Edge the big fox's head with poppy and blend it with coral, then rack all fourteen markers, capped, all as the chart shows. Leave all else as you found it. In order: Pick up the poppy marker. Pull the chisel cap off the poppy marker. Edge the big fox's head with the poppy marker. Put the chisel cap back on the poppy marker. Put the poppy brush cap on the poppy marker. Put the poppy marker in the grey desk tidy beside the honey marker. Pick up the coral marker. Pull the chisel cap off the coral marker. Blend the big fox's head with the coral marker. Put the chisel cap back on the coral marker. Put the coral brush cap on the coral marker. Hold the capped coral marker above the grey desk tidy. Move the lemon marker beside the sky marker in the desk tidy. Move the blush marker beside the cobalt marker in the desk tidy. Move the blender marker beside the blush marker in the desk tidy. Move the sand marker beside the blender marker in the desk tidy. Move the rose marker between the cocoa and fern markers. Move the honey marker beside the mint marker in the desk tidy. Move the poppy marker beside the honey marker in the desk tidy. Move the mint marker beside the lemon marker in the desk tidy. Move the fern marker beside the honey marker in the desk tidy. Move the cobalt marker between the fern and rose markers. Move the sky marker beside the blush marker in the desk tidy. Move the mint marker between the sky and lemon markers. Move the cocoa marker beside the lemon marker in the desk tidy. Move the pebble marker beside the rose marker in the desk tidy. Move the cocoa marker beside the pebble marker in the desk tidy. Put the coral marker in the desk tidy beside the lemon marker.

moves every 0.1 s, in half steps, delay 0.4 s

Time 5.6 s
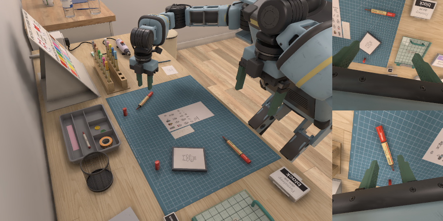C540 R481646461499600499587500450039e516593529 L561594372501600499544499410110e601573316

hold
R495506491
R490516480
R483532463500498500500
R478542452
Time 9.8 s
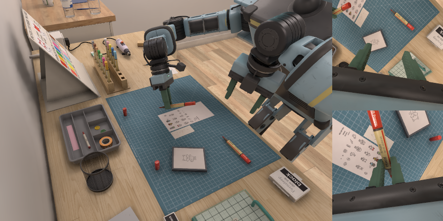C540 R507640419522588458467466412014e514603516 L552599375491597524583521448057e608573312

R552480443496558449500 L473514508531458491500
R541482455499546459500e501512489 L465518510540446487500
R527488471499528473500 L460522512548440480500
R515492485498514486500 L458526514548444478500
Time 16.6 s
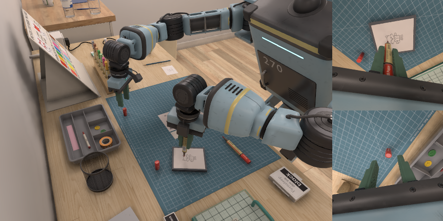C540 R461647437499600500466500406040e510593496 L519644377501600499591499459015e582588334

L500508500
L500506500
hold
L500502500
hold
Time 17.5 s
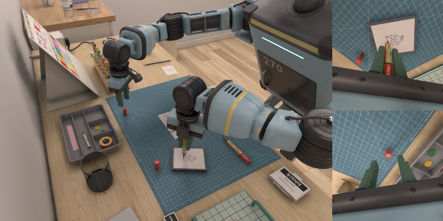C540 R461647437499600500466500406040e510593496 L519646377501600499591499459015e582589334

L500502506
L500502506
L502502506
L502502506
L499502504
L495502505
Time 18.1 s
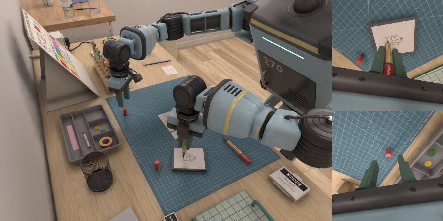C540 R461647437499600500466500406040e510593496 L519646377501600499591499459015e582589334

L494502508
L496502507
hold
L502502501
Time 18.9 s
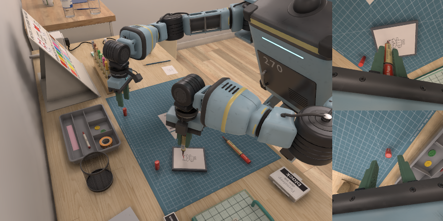C540 R461647437499600500466500406040e510593496 L519646380501600499591499459015e581589336

L508502500
L510502497
L510502499
L509502502
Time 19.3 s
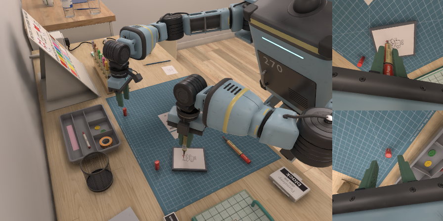C540 R461647437499600500466500406040e510593496 L520646380500600499591499459015e582589335

L502502501
L498502499
L495502495
L493502491
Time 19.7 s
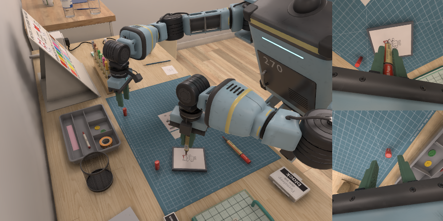C540 R461647437499600500466500406040e510593496 L522646380500600499591499459015e583589333

L495502491
L497502490
L500502492
L502502491
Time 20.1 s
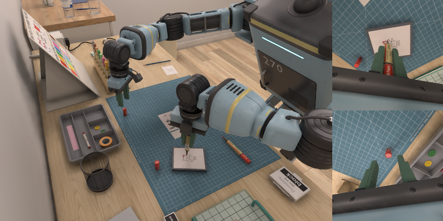C540 R461647437499600500466500406040e510593496 L522646380501600499591499459015e582589334

L504502493
L506502492
L507502494
L505502496
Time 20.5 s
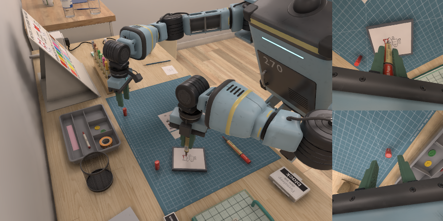C540 R461647437499600500466500406040e510593496 L521646378501600499591499459015e583589333

L500502500
L496502499
L493502498
L493502496
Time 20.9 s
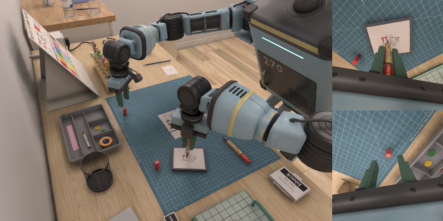C540 R461647437499600500466500406040e510593496 L522646377501600499591499459015e584589332

L492502494
L494502493
L496502493
L498502492
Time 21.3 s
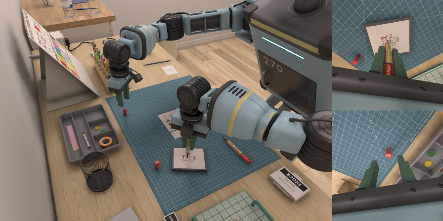C540 R461647437499600500466500406040e510593496 L522646377501600499591498459015e584589332

L500502492e503492495
L502502491
L504502491
L504502493
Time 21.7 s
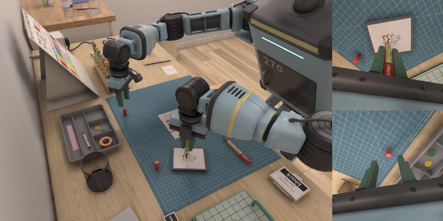C540 R461647437499600500466500406040e510593496 L521646376501600499591499459015e584589332

L501502498
L498502501
L493502504
L488502503
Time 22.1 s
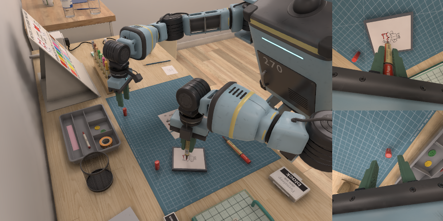C540 R461647437499600500466500406040e510593496 L521646374501600499591499459015e584588331

L490502501
L491502498
L492502500
L492502500
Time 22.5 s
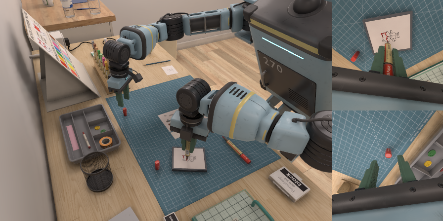C540 R461646437499600500466500406040e510593496 L521646374501600499591498459015e584588331

L492502500
L490502501
L492502502
L495502504
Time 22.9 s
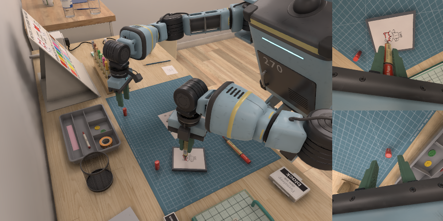C540 R461647437499600500466500406040e510593496 L520646374501600499591498459015e583588332

L502502506
L506502507
L506502507
L504502505
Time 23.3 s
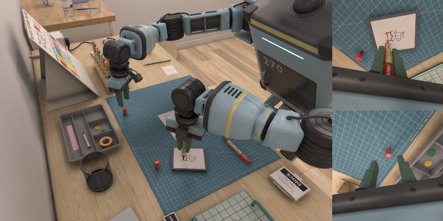C540 R461647437499600500466500406040e510593496 L518646374501600499591498459015e582588333

L502502506
L498502507
L498502509
L499502511
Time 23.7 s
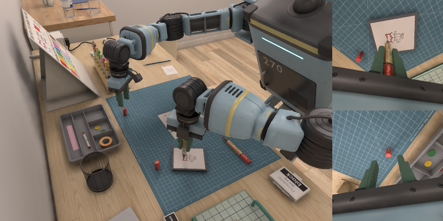C540 R461647437499600500466500406040e510593496 L519646375501600499591499459015e583588333

L500500508
L499498504
L500492500
L501486496
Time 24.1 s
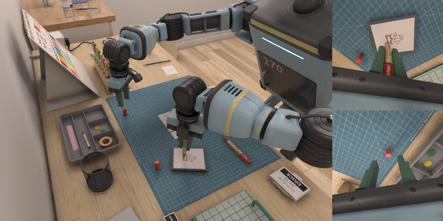C540 R461647437499600500466500406040e510593496 L519646377501600499591499459015e582588334

L504482484
L507482475
L507486473
L507490479
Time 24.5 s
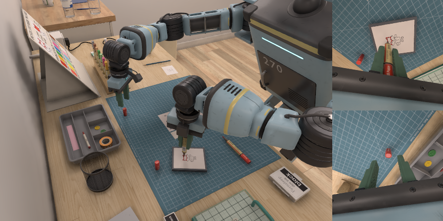C540 R461647437499600500466500406040e510593496 L519645377501600499591499459015e582588334

L503494489
hold
hold
R500506500500508500500 L500490500
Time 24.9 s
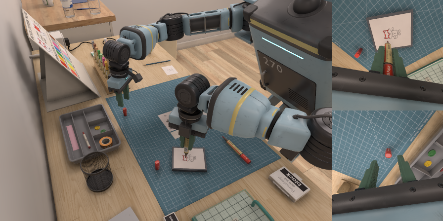C540 R461647437499600500466500406040e510593496 L520642373501600499591499459015e584586331

R499514498500520500500 L500480500
R498526499500534500500e501504496 L500474500
R498534501501542502500e501510498 L500476500
R500540500501536502500 L500484500
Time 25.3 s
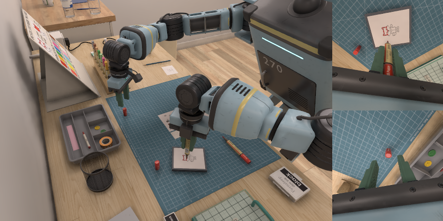C540 R461647437499600500466500406040e510593496 L521641372501600499591499459015e585585330

R500544500500522500500
R498538499500510500500
R500530500
R502516499
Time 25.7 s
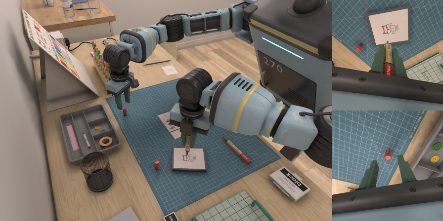C540 R460651437499600500446500416040e511594495 L521636372501600499591499459015e585583330

R501506502
hold
hold
hold
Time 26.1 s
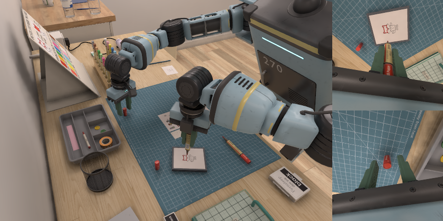C540 R460659436499600501438500422040e511599494 L521636372501600499591499459015e585583330

R500500500500500500460
hold
hold
hold
hold
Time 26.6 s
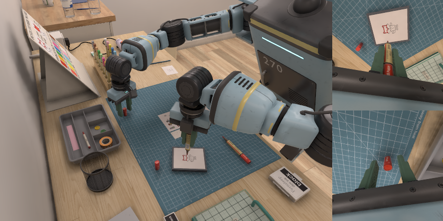C540 R460660437499600501438500422039e511599494 L521636372501600499591499459015e585583330

hold
R500492500 L501500502505498503500
R500476500 L503500503512492505500
R503456497498502499500 L508500506526484509500
R514438492490502495500 L513498511542476515500
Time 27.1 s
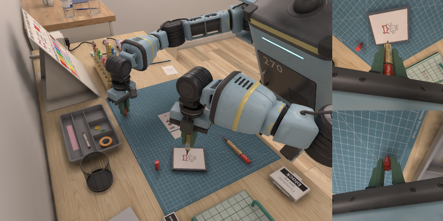C540 R460660437499600501438500422014e511599494 L521636372501600499591499459015e585583330

R533438484478506488500 L516496512552472516500
R559456473462512478500e502504558 L516494514558470515500
R577474465452516470500 L514494513551474512500
R585476461446518465500 L511496509540480507500
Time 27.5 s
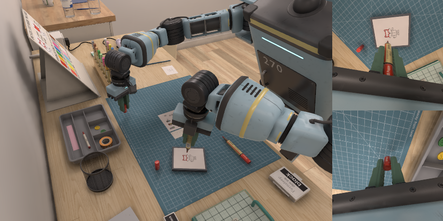C540 R461654436499600499437499422014e511597495 L522636373495599512594509467015e588585326

R583476462446516464500 L510496507535484505500
R577478463448514465500 L510496507538484504500
R563482472458512470500 L512494507545482504500
R544486481471508479500 L515492508551482504500
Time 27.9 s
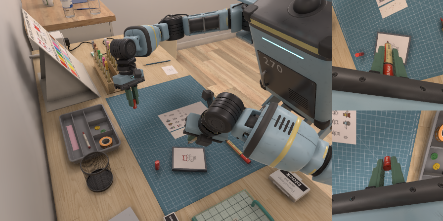C540 R474645430514594470429488430014e512598506 L525635375479587545596527493015e603595316

R537486483476506482500 L512492507547484503500
R546486479471506477500e517526524 L510494505536490502500
R559482475462506469500 L510494505535490500500
R573474471454508463500 L514492506548490499500e542540502
